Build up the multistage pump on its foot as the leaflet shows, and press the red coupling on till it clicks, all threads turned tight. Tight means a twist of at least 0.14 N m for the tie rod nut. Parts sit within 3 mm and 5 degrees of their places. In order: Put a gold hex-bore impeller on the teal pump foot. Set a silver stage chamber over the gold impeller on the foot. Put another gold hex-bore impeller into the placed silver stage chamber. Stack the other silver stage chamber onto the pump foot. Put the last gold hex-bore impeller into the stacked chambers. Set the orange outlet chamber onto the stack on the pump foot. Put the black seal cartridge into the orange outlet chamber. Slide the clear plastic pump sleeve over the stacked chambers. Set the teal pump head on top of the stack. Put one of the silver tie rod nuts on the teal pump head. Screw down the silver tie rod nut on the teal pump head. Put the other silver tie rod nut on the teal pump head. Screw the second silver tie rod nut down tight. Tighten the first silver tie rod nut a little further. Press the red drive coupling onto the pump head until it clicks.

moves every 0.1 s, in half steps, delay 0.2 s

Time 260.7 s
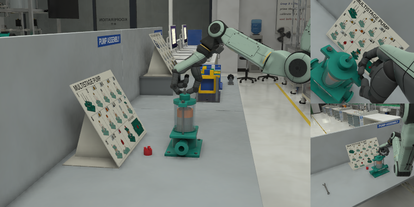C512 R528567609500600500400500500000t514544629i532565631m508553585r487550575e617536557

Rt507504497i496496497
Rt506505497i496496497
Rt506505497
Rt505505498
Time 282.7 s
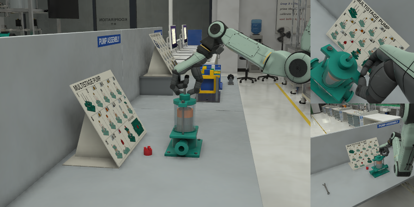C512 R528567609500600500400500500000t522542629i524568632m508553585r487550575e617536557

Rt500496500
Rt495498500i504503500
Rt490501500i508499500
Rt489503500i510496500
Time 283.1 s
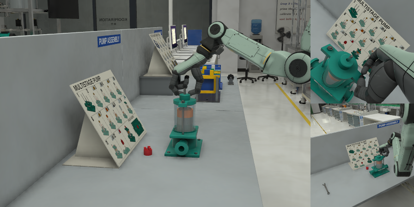C512 R528568609500600500400500500005t523538628i525572631m508553585r487550575e617536557

Rt493504500i507495500
Rt498505500i501494500
Rt503507499i497493498
Rt505508499i495492498
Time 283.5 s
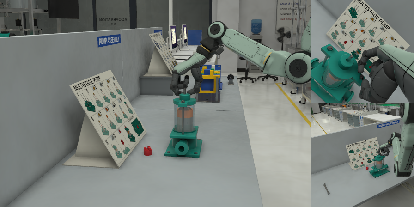C512 R528568609500600500400500500000t512542628i535567631m508553585r487550575e617536557

Rt505505499i496495498
Rt506504499i497496498
Rt506504498i497496497
Rt506504497i496496497
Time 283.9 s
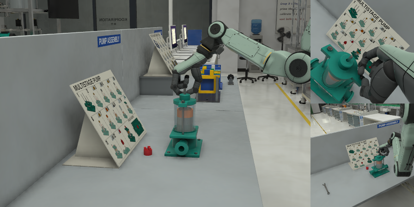C512 R528567609500600500400500500000t514544629i532565632m508553585r487550575e617536557

Rt507504497
Rt507504497i496496497
Rt507505497i497496497
Ri497495497
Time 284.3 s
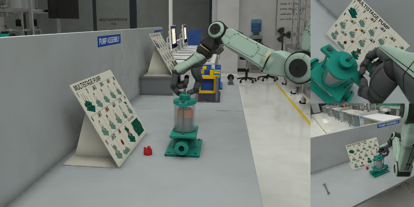C512 R528568609500600500400500500000t518543629i529567632m508553585r487550575e617536557

Rt505505498
Rt503498500i499501499
Rt502496499i499504499
Ri499505499
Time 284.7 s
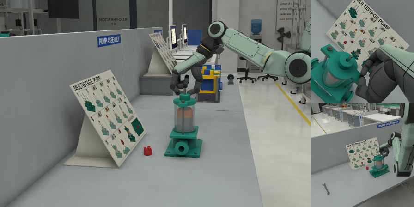C512 R528567609500600500400500500000t522542629i525568632m508553585r487550575e617536557

Rt496497500i502503500
Rt492500500i507500500
Rt489503500i510497500
Rt490504500i509495500
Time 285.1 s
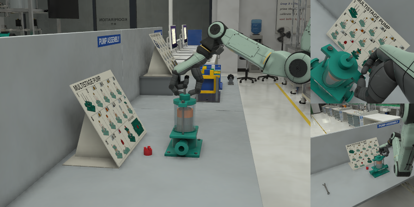C512 R528568609500600500400500500005t520538628i527572631m508553585r487550575e617536557

Rt496505500i504495500
Rt501506500i498494499
R500500500t505507499i495493498
Rt506505499
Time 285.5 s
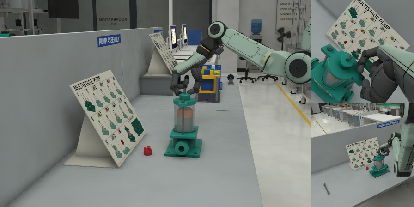C512 R528568609500600500400500500000t511543628i535567631m508553585r487550575e617536557

hold
Rt506504498i497496498
Rt506504498i496496498
Rt507504497i496496497
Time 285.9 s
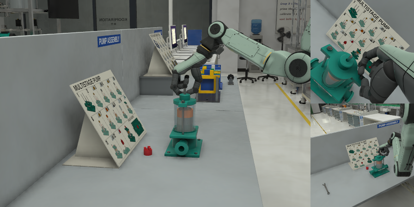C512 R528568609500600500400500500000t514544629i533565631m508553585r487550575e617536557

Rt507504497i496496497
Rt507504497i496496497
Rt506505497
Rt505505498
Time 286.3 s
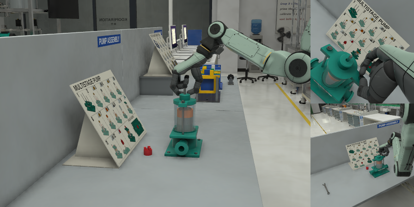C512 R528568609500600500400500500000t519542629i528567632m508553585r487550575e617536557

Rt503500500i499500500
Rt502497500i499503500
Rt501496499i499505499
Rt499497500i501504500
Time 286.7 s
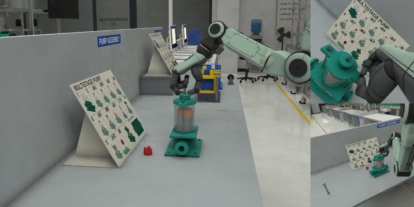C512 R528568609500600500400500500000t523541629i525568631m508553585r487550575e617536557

Rt494499500i505501500
Rt490501500i509498500
R500500500t489504500i510496500
Rt493505500i505495500
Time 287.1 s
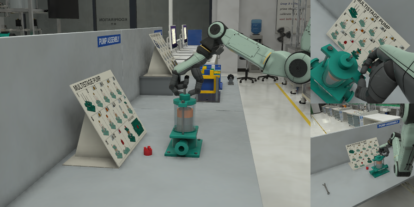C512 R528568609500600500400500500005t520538628i528572631m508553585r487550575e617536557

Rt499506500i500494499
Rt504507499i496493498
Rt506507498i496493497
Rt505504499i496496498
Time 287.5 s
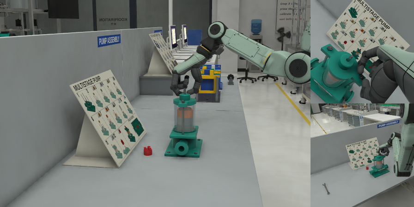C512 R528568609500600500400500500000t512545628i534565630m508553585r487550575e617536557

Rt506504499
Rt506503498
Rt507504497i497496497
Rt507504497i496496497
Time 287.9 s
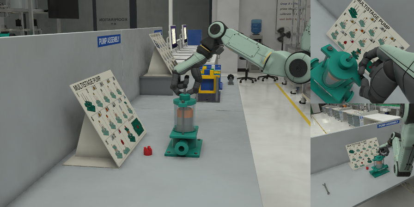C512 R528568609500600500400500500000t514544629i532566632m508553585r487550575e617536557

Rt507504497i495496497
Rt506505497
Rt506505497i498495497
hold
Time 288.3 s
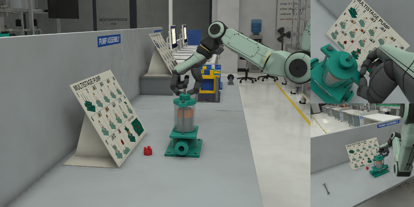C512 R528568609500600500400500500000t520542629i526568632m508553585r487550575e617536557

Rt502498500i499502500
Rt501496500i499505500
Ri500505500
Rt496498500i503503500
